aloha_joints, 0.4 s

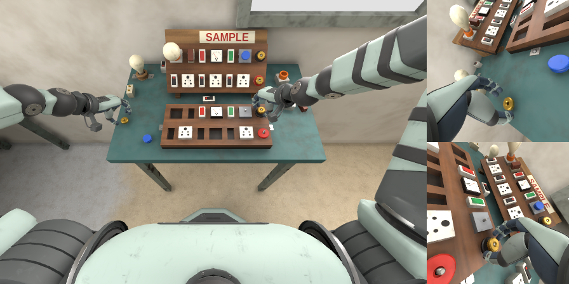R joints 138 13 4 116 -10 9 -39, 505 -165 54, 1 0 -100, 86 51 0, 34, tips 12 16 104, 20 63 105, 5 62 105, -8 34 55. L joints 138 63 17 109 21 -4 -79, 488 324 34, 1 0 -100, -86 50 -1, 42, tips 12 -12 104, 20 -67 105, 5 -67 105, -8 -34 55. Torso joints 659. Base. Head 0 63. Camera 117 2 571, 45 0 -89, 0 -100 0
[2.415, 1.095, 0.304, 1.911, 0.359, -0.073, -1.382, 0.52, 0.012, -0.012, 0.104, 0.020, -0.067, 0.105, 0.005, -0.067, 0.105, -0.008, -0.034, 0.055, 2.404, 0.234, 0.063, 2.032, -0.183, 0.151, -0.681, 0.42, 0.012, 0.016, 0.104, 0.020, 0.063, 0.105, 0.005, 0.062, 0.105, -0.008, 0.034, 0.055, 0.659, 0.000, 0.000, 0.000, -0.001, 1.100]

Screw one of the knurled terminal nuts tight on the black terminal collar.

[2.415, 1.095, 0.304, 1.910, 0.358, -0.073, -1.382, 0.52, 0.012, -0.012, 0.104, 0.020, -0.067, 0.105, 0.005, -0.067, 0.105, -0.008, -0.034, 0.055, 2.404, 0.236, 0.063, 2.032, -0.183, 0.151, -0.680, 0.28, 0.013, 0.022, 0.104, 0.020, 0.057, 0.105, 0.005, 0.055, 0.105, -0.008, 0.034, 0.055, 0.659, 0.000, 0.000, 0.000, -0.001, 1.100]
